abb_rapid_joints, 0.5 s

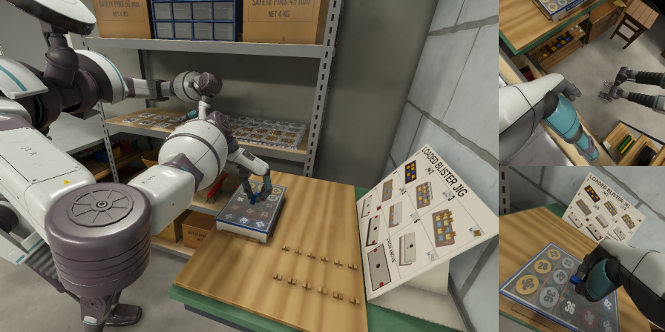R joints 105 39 -84 121 38 -99 96, 690 -69 920, 6 -1 -100, 94 -32 6, 8, tips 21 44 153, 33 72 154, 8 72 154. L joints 57 77 -22 130 105 -104 20, 382 348 984, -73 14 -67, -51 53 67, 119, tips 21 14 152, 30 -130 154, 6 -130 154. Torso joints 409. Base. Camera 645 -735 1352, 3 90 -44, 100 -2 4
T_ROB_R: MoveAbsJ [105.2,38.5,-84.0,121.2,38.5,-98.9,96.4], vmax, fine, tool0;
T_ROB_R: g_MoveTo 7.8;
T_ROB_R: Set_thumb [21.4,43.9,152.5];
T_ROB_R: Set_index [32.8,72.3,154.1];
T_ROB_R: Set_middle [8.3,71.8,153.6];
T_ROB_L: MoveAbsJ [56.7,77.2,-22.2,129.8,105.4,-103.7,19.5], vmax, fine, tool0;
T_ROB_L: g_MoveTo 119.0;
T_ROB_L: Set_thumb [21.4,13.5,151.9];
T_ROB_L: Set_index [29.9,-129.6,153.6];
T_ROB_L: Set_middle [5.8,-130.1,154.5];
Set_torso [408.7];
Set_base [0.0,0.0,0.0];

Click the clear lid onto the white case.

T_ROB_R: MoveAbsJ [103.7,38.3,-85.0,120.3,36.9,-97.6,96.5], vmax, fine, tool0;
T_ROB_R: g_MoveTo 0.0;
T_ROB_R: Set_thumb [24.8,70.3,141.6];
T_ROB_R: Set_index [31.2,59.4,149.4];
T_ROB_R: Set_middle [7.5,58.1,147.0];
T_ROB_L: MoveAbsJ [57.1,76.6,-22.5,129.4,105.1,-104.3,19.6], vmax, fine, tool0;
Set_base [-0.1,-0.1,0.0];
